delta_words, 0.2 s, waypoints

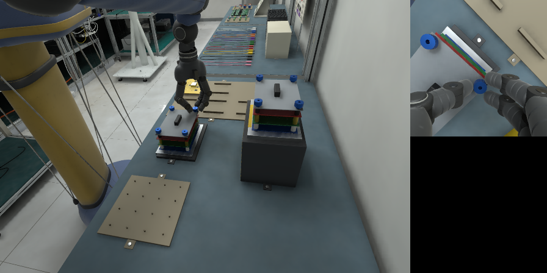R -70 431 726, 0 100 -1, 88 0 47, 15, tips 0 -19 177, 15 18 178, -15 19 178. Base. Camera 538, -4 62 78, 100 7 0

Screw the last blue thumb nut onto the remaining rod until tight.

R right 1 up 1 near 2 ccw 24 open 1t500500500i500500500m500500500 B500500500
